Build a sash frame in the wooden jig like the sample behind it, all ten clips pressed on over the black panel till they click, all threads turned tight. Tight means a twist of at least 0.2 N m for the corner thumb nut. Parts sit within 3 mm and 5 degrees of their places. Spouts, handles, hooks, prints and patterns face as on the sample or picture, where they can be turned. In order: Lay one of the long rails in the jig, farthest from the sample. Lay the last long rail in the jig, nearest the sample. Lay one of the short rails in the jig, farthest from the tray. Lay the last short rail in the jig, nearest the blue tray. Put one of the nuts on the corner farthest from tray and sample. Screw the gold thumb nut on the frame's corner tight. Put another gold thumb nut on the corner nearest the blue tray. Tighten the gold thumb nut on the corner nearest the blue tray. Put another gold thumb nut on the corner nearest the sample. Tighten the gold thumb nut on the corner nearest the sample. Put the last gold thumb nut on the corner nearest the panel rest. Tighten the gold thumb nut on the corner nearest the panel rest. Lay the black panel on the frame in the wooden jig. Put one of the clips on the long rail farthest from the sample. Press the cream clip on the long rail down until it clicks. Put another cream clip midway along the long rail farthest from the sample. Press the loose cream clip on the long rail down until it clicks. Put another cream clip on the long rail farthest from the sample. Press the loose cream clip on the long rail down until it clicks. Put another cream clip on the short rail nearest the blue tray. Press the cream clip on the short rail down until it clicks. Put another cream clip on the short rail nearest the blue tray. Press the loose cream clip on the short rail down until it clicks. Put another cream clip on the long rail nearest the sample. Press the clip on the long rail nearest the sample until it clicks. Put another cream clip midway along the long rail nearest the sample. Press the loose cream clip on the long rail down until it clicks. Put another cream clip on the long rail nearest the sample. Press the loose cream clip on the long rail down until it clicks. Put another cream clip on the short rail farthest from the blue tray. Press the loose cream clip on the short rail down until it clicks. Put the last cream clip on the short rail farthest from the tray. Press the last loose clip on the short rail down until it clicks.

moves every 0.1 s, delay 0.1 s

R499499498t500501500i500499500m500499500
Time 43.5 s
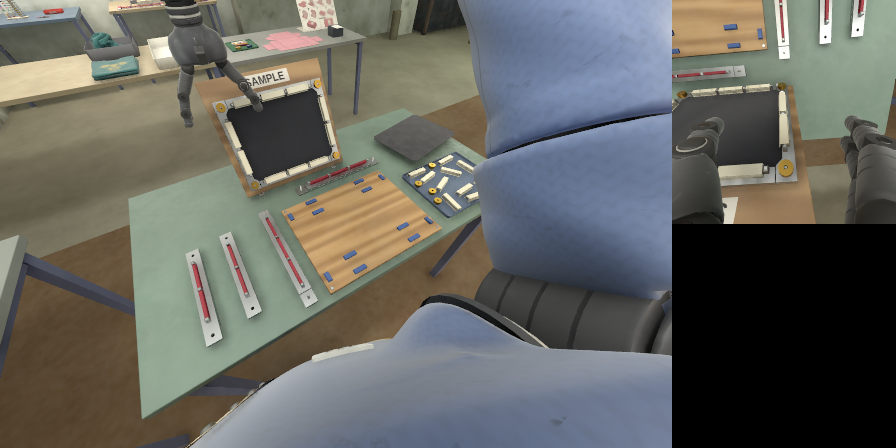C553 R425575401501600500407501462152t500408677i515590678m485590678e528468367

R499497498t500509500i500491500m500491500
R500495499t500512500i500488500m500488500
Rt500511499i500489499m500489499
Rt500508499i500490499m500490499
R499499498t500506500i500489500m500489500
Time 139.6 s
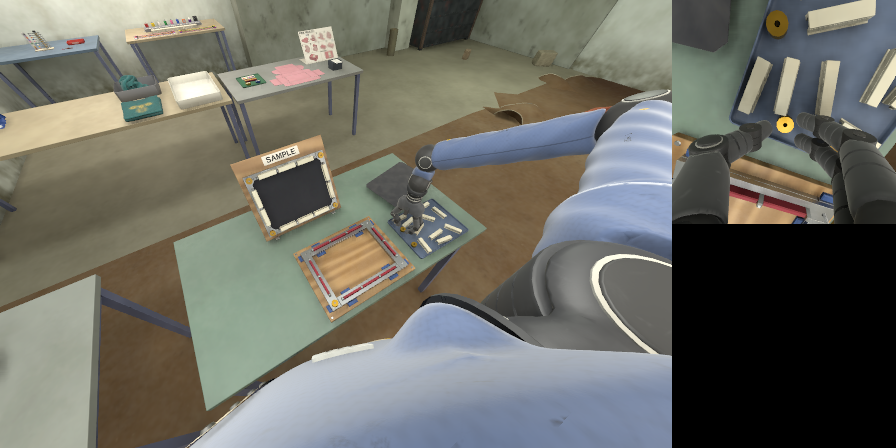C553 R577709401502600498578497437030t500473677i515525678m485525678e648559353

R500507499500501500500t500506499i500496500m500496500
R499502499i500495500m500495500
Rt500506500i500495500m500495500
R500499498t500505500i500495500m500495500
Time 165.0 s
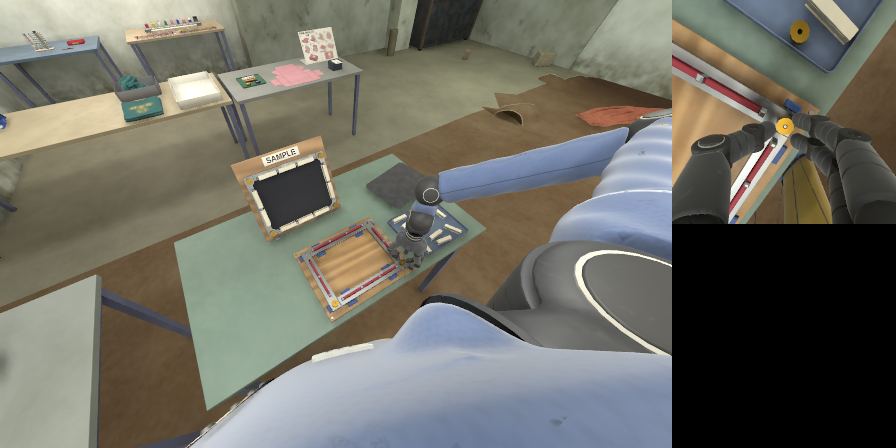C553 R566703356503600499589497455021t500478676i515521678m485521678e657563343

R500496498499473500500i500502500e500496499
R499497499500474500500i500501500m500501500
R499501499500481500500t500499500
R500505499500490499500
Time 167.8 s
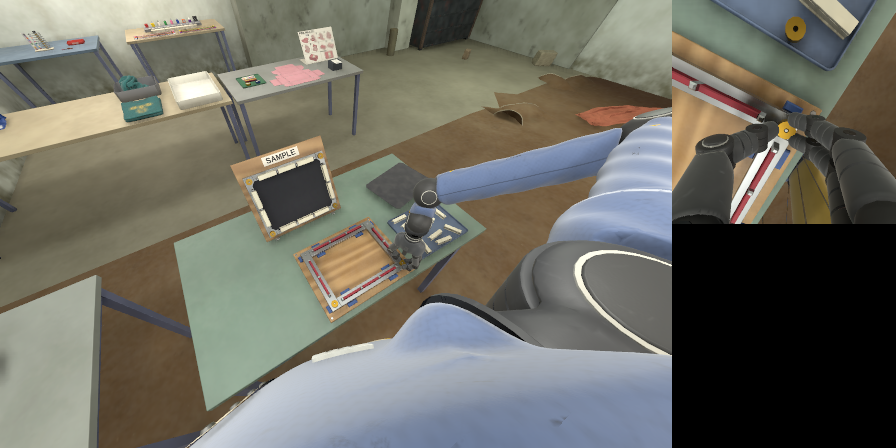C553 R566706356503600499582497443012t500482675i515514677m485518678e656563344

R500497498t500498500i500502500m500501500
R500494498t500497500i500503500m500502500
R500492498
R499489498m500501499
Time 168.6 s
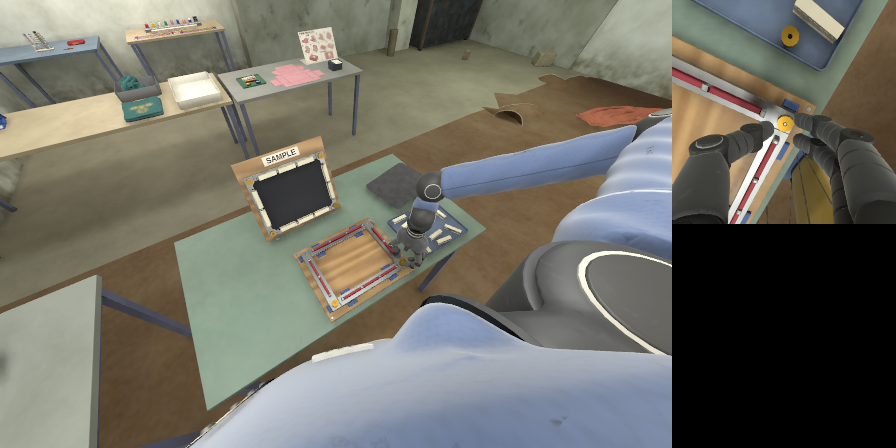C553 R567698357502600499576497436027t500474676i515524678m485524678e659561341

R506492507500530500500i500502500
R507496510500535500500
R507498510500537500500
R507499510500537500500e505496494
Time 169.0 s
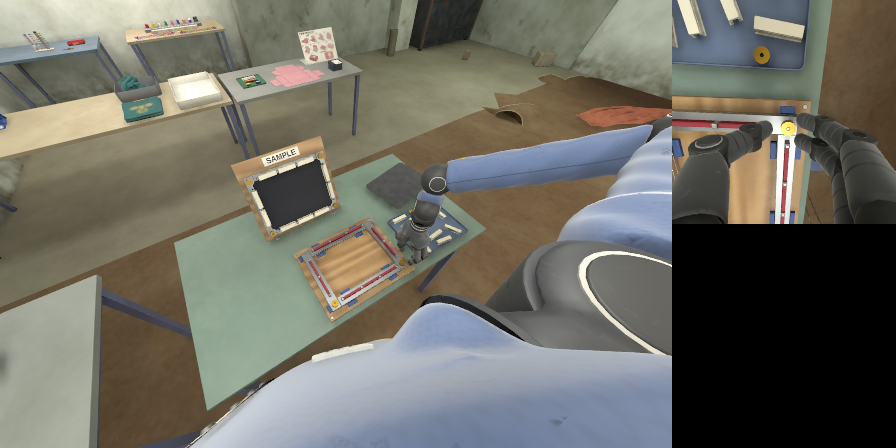C553 R570696361502600497537497407029t500473677i515525678m485525678e661560338

R507498510500538500500
R507497510500538500500
R508498509500538500500
R509499509500538500500
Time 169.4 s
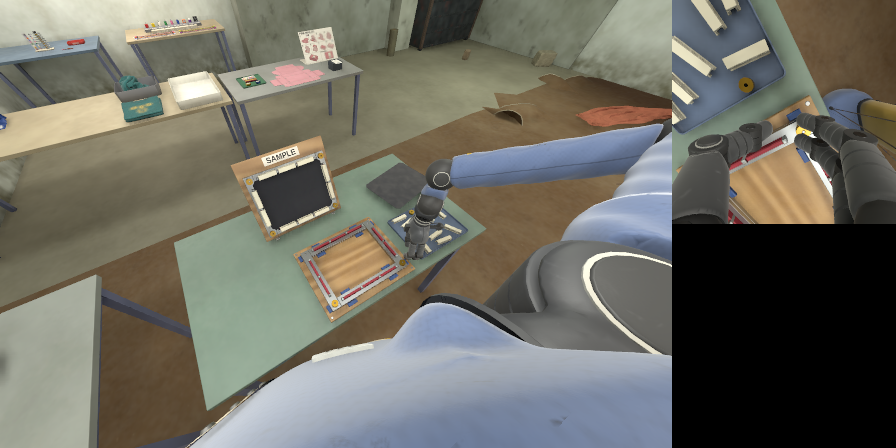C553 R573696365500600497482497402030t500473677i515526678m485525678e663559336

R508499510500538500500t500499500
R507498510500538500500
R507498510500538500500
R508498510501538500500
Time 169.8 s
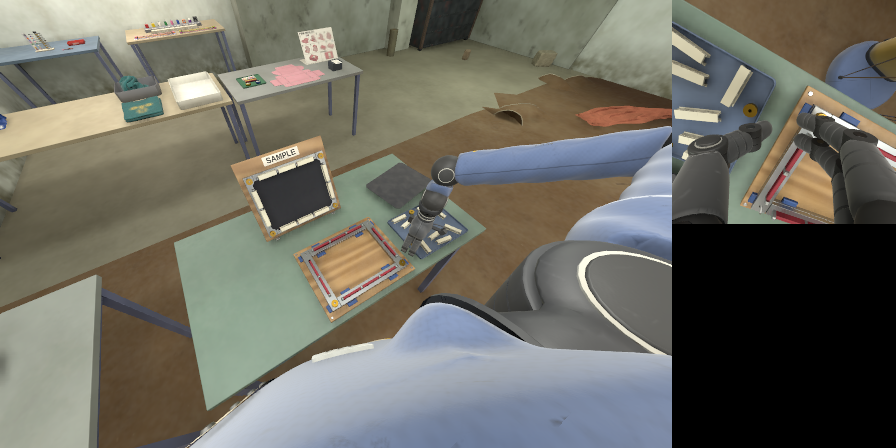C553 R577696370498600497432497427030t500473677i515526678m485525678e665559333

R508499509501538500500
R508499509501538500500e504496495
R507499509500537501500
R507500511500538501500
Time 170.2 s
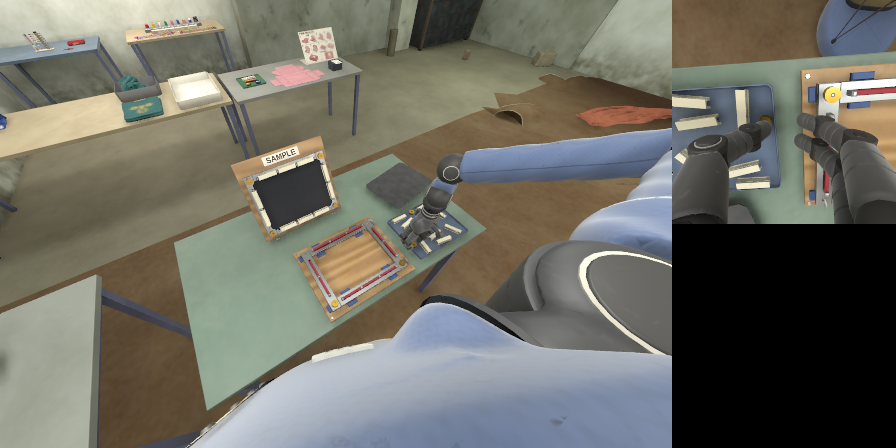C553 R580696375497600499403497474030t500473677i515526678m485525678e666558331

R508503509500538500500
R508504509501538500500
R507505510501538500500
R507505509500538500500
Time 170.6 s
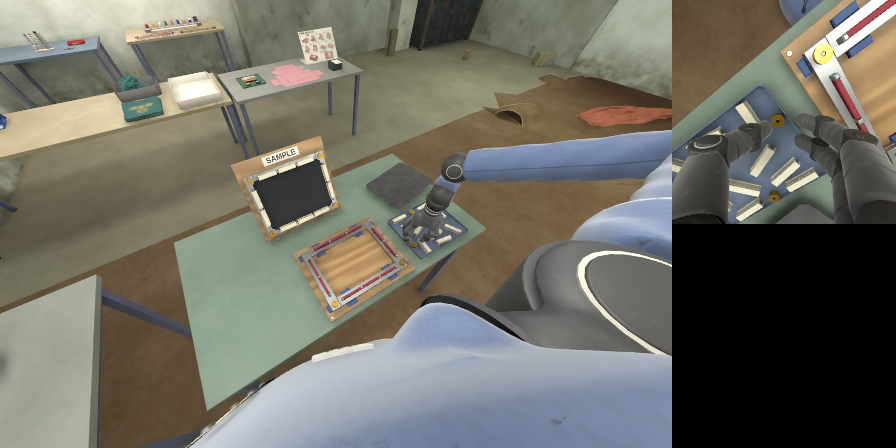C553 R584699379497600501405497530030t500473677i515526678m485525678e667558330

R507505510500537500500
R507505509500536500500
R507505508501533500500
R505503506501526500500e499499502
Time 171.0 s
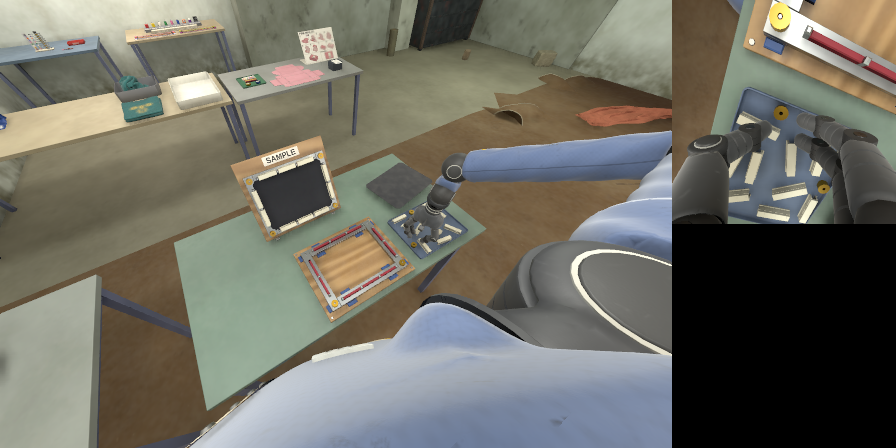C553 R587702384498600502433497574030t500473677i515526678m485525678e666559330

R503501503500517500500
R500499501500508500500
hold
hold
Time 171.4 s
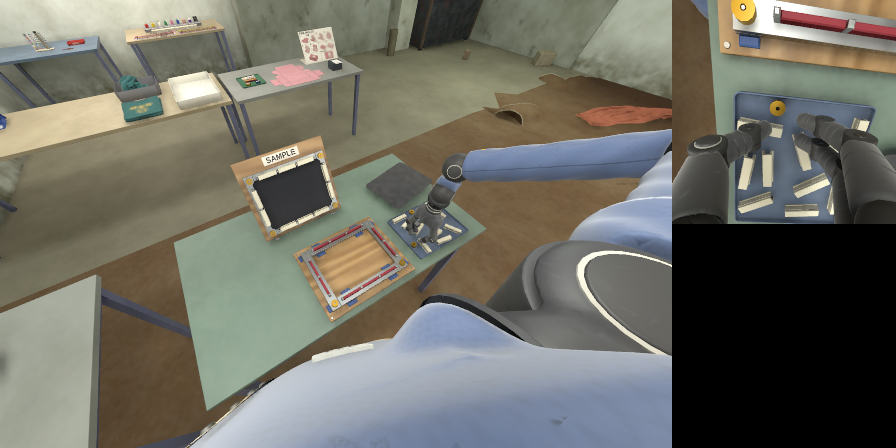C553 R588702385498600502445497584030t500473677i515526678m485525678e666559331

R500498499
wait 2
R493501496503504501500
R487505493505509503500
R484508491507511504500
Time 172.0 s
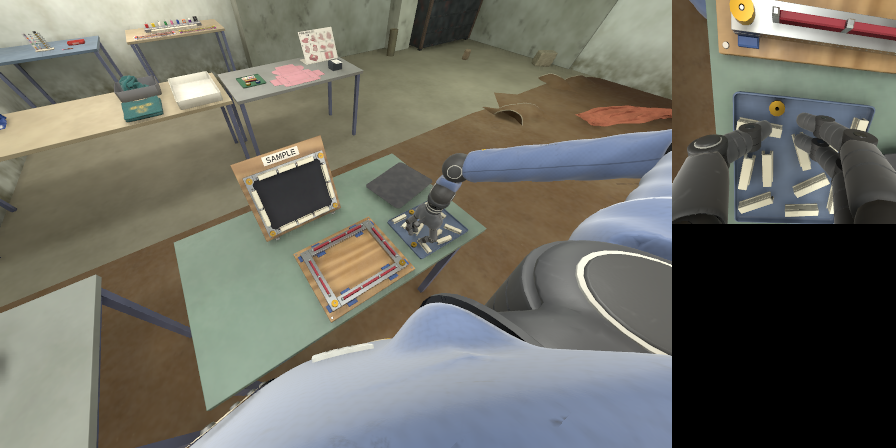C553 R586703384498600505449495586030t500473677i515526678m485525678e666559330

R485510492507511503500
R490509494505507502500
R496507497
R499503502
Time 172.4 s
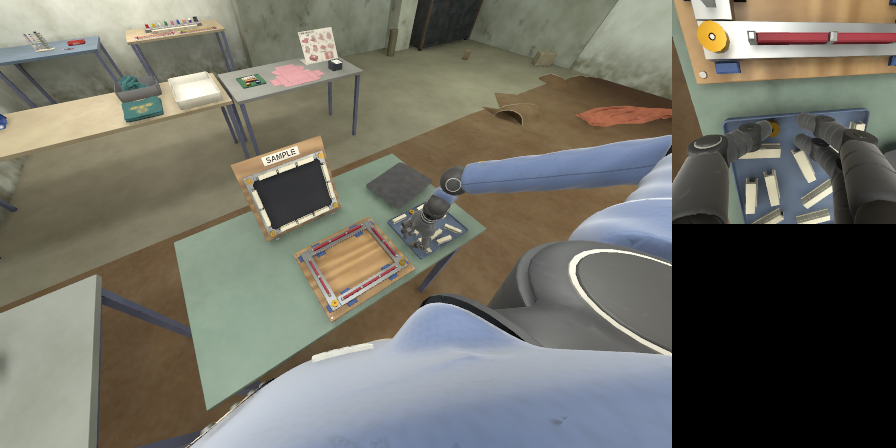C553 R581707382495599513460486591030t500473677i515526678m485525678e666561330

R501500505
R502499507
R502498508
R501498509t500501500
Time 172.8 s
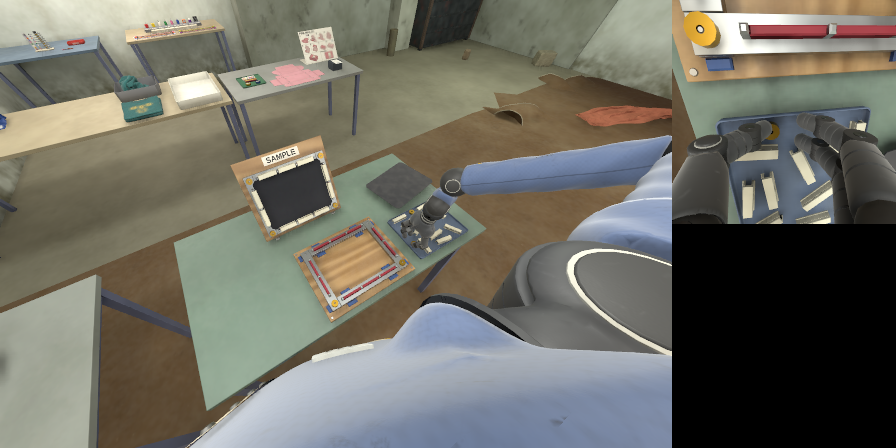C553 R582708385495599513460486591031t500473677i515526678m485525678e666561331

R502497508
R503493502499500500500
R504489495497500499500
R508489490494500497500
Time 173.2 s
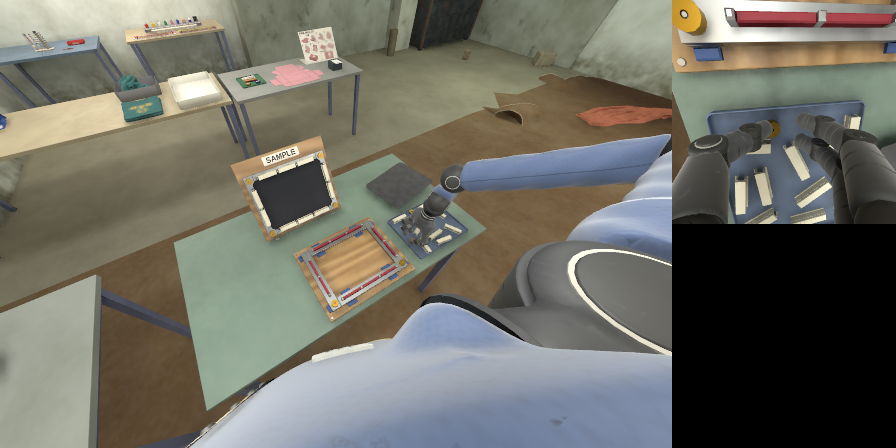C553 R584707387495599511460487591030t500473677i515526678m485525678e666560330

R510492489492500496500
R508496493
hold
R500499498
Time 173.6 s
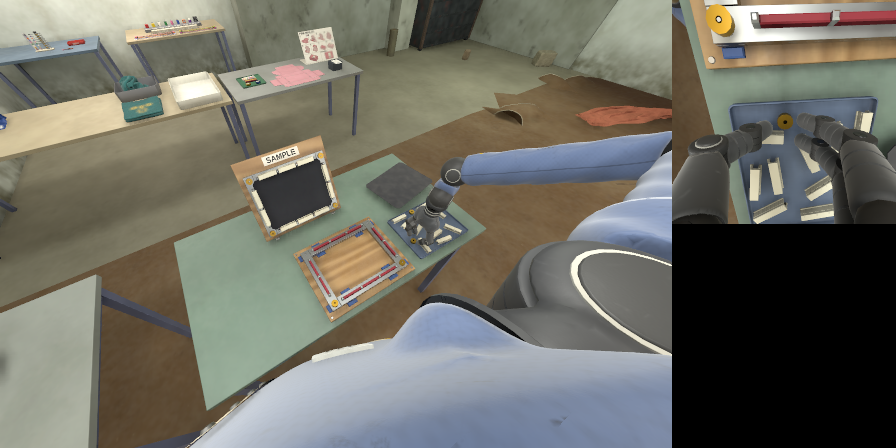C553 R587704384498600504460496591030t500473677i515526678m485525678e666560331

hold
R499499498
R499503499499501499500
R498507500499502499500
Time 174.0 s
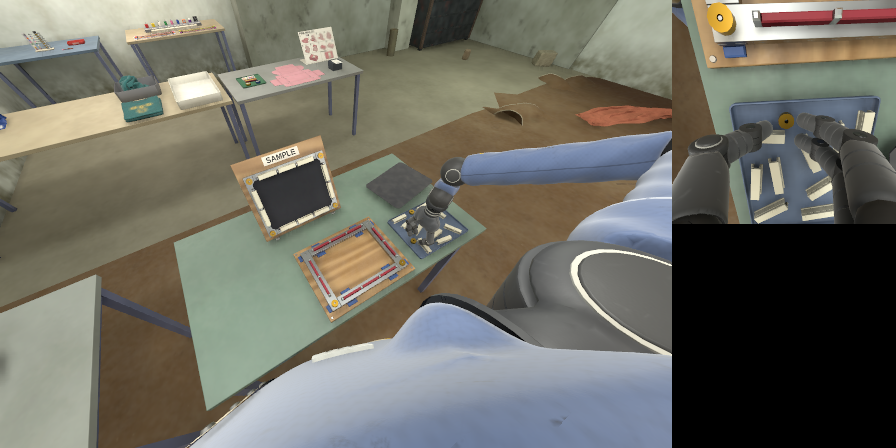C553 R587705384499600504460496591030t500473677i515526678m485525678e665560332

R498511501
R499514500500502500500
R499511499
R499506499t500504500i500497500m500496500
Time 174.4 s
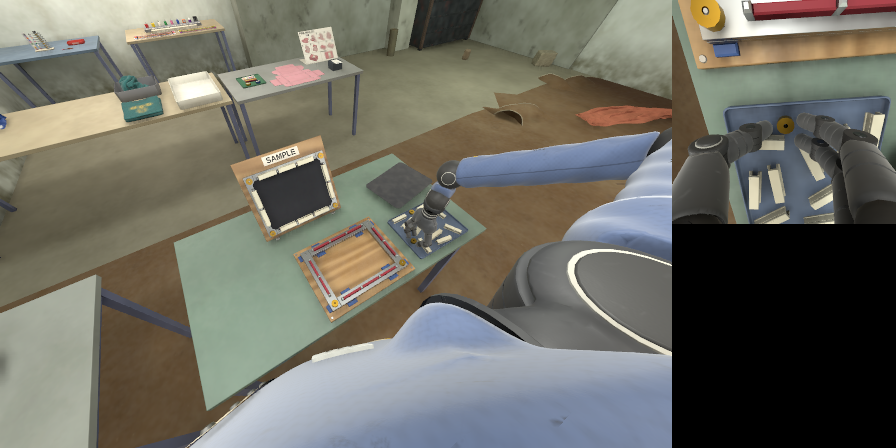C553 R587710384499600502462498593030t500473677i515526678m485525678e663562335

R500502498t500505500i500496500m500495500
R500501498t500505500i500496500m500495500
Rt500505500i500496500m500495500e498497503
Rt500505500i500496500m500495500
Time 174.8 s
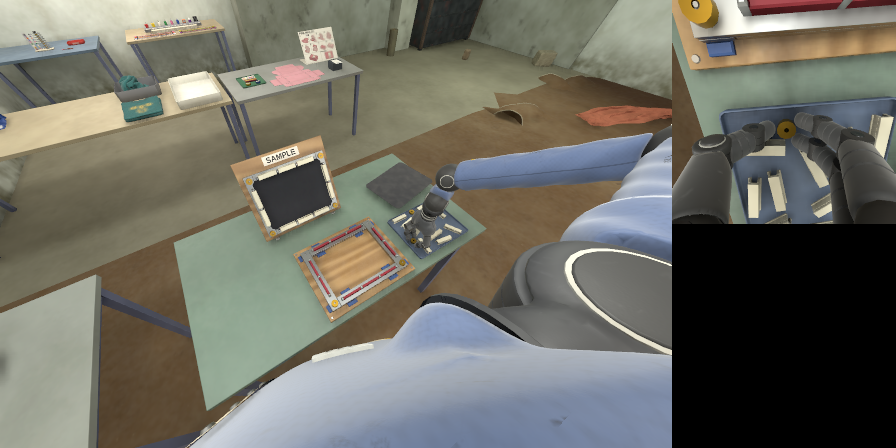C553 R586712384499600502462498593021t500478677i515522678m485521678e663562336

Rt500505500i500496500m500495500
Rt500499500i500496500m500499500
Rt500501499i500501500m500499499
Rt500506498i500498499m500495498
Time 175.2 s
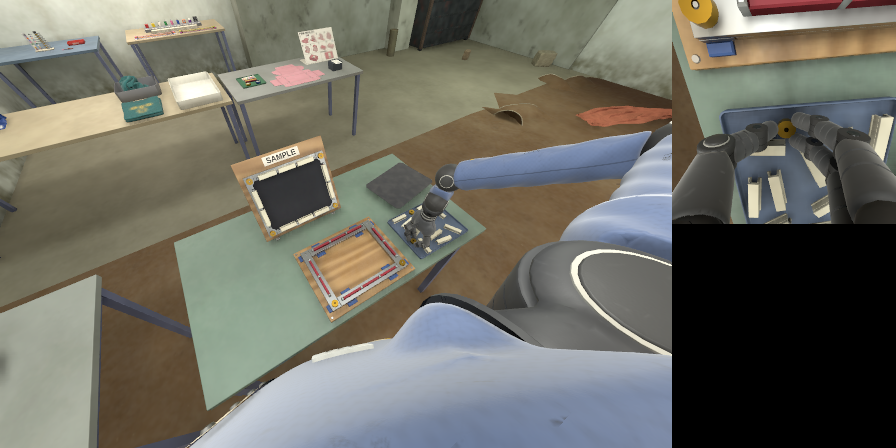C553 R587712385499600502462498593016t500480677i515518678m485518679e662562336

R499499499t500510496i500495498m500492497
R499494499t500513495i500492497m500490496
R498487498t500511496i500492497m500490497
R491477497500498500500
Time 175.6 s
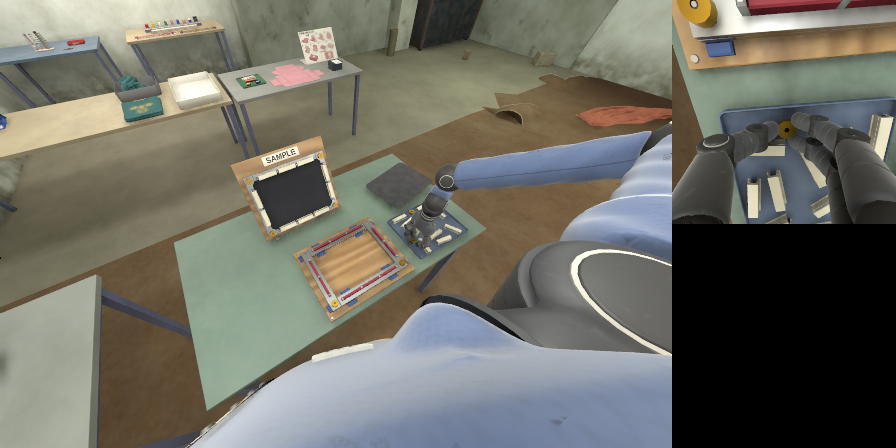C553 R586711384499600503462497593013t500483676i515518677m485517678e663561335

R480470496500495500500
R463468495500491500500
R448472492500488499500
R438481492500486499500
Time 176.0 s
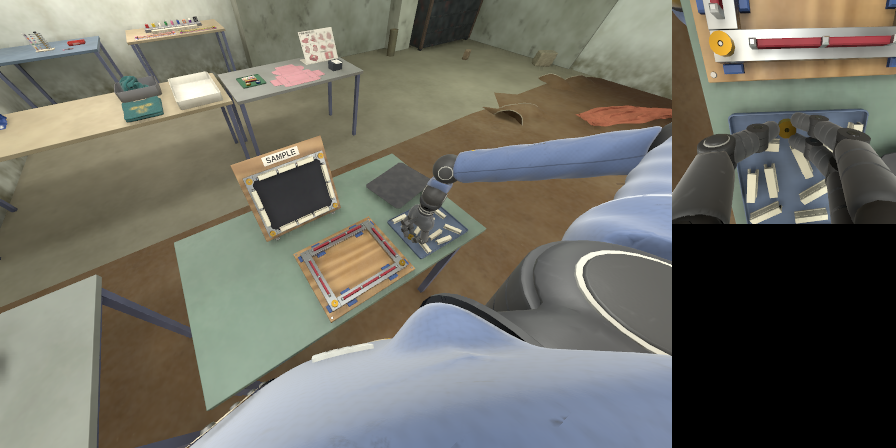C553 R575699383499600503454497589013t500483676i515518677m485517678e659560340

R435491491499485500500e462504543
R433496490499484500500
R431498489500483500500
R432499488500483500500
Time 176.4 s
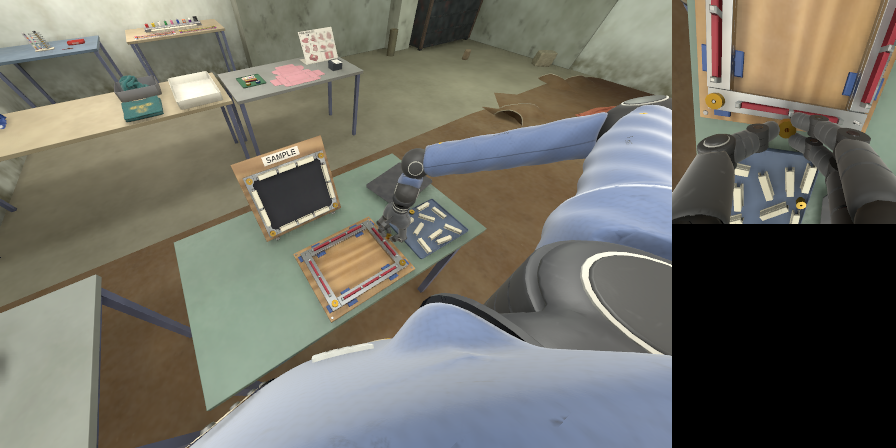C553 R548696380499600502435498576013t500483676i515518677m485517678e641563359

R432499489500484500500e447508541
R432498489499484501500e443506538
R433499490499484501500e442506534
R432499490500483500500e437509532
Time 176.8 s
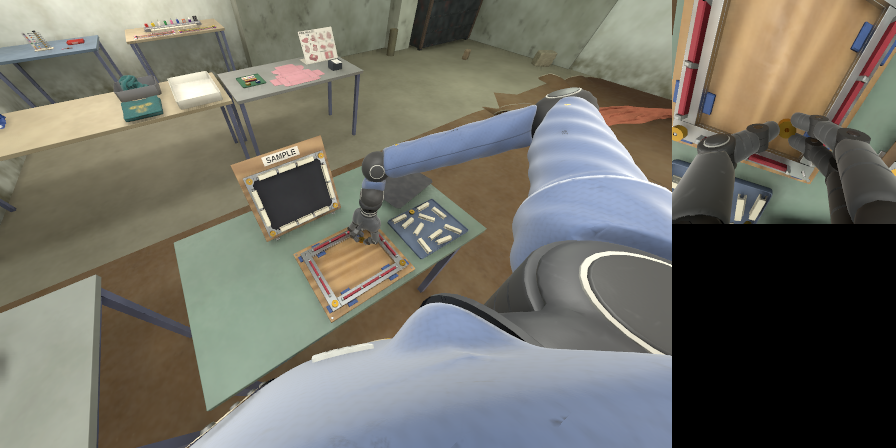C553 R520696376498600501419498558013t500483676i515518677m485517678e616566377

R432499489500483500500e436507529
R432499489500484501500e436507524
R434500490500484501500e437508519
R437503490500484501500e438508515
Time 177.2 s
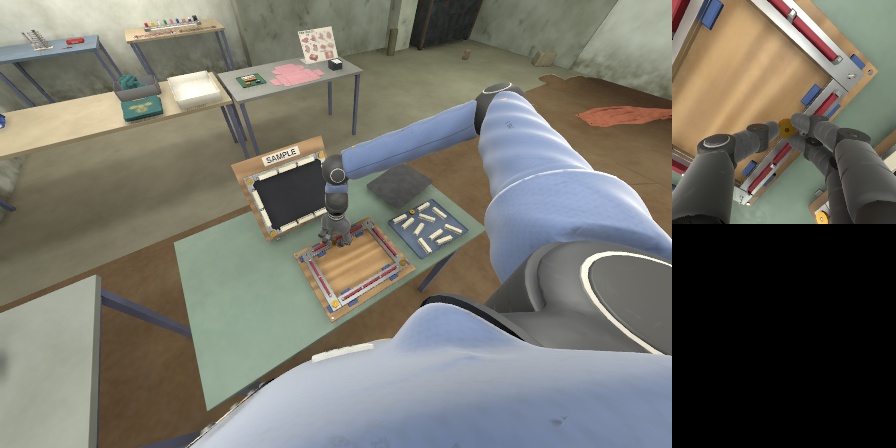C553 R491696372498600500407498537012t500483676i515518677m485517678e588569389

R442506490500486501500
R456506492501490501500
R471504495501493500500
R487501497
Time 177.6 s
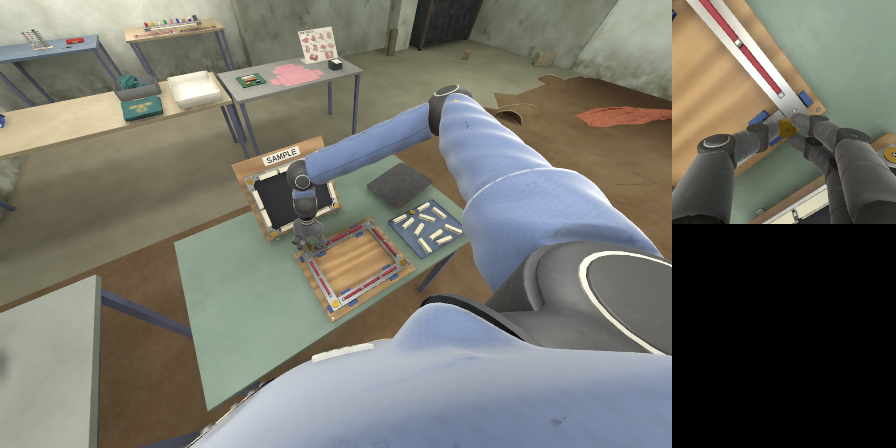C553 R470699370498600500402498519012t500483676i515518677m485517678e568572393

R496499498500499501500
hold
hold
R500500496501500501500
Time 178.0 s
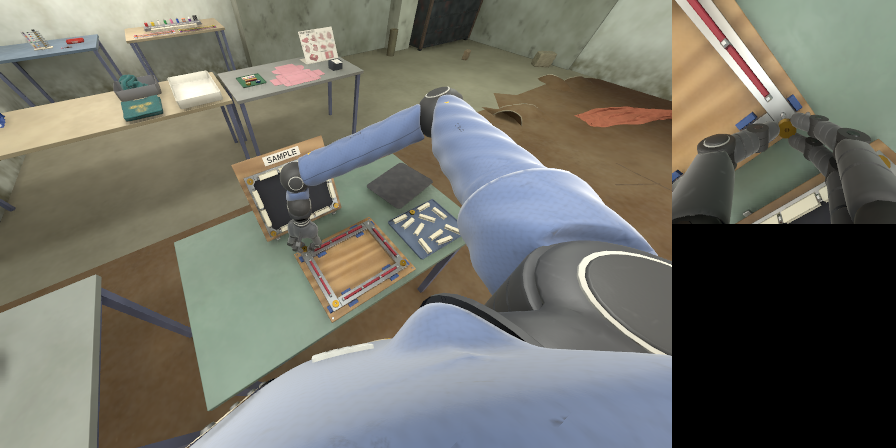C553 R468700369497600500401497517012t500483676i515518677m485517678e567573393

R501501494502500501500
R502502492503500501500
R502502493503500501500
R502504495502500501500
